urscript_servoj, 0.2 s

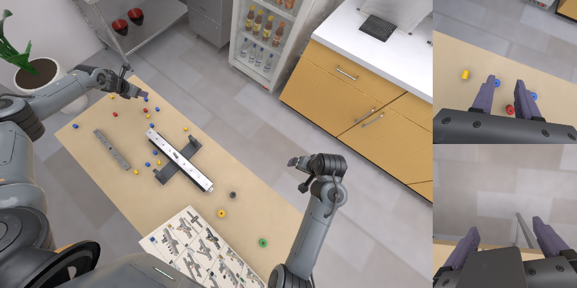R joints 9 -2 1 98 -21 -95 20, 520 -214 964, 21 0 -98, 0 -100 0, 94. L joints 49 64 -74 56 -34 7 -105, 557 611 935, 49 -5 -87, -9 -100 1, 35. Torso joints 579. Base. Head 26 69. Camera 210 25 1687, 33 16 -93, 44 -90 0
servoj([0.1638, -0.0353, 0.0196, 1.7034, -0.3632, -1.6622, 0.3421]) # right
rq_move(0) # right
servoj([0.8588, 1.1252, -1.2951, 0.9761, -0.6016, 0.1185, -1.8338]) # left
rq_move(160) # left
set_torso([0.579])
set_base([0.000, 0.000, 0.0000])
set_head([0.4565, 1.2000])

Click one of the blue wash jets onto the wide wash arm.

servoj([0.1639, -0.0362, 0.0202, 1.7029, -0.3633, -1.6622, 0.3415]) # right
servoj([0.8573, 1.0681, -1.2919, 0.8764, -0.5803, 0.1068, -1.8085]) # left
set_base([0.000, 0.000, -0.0004])
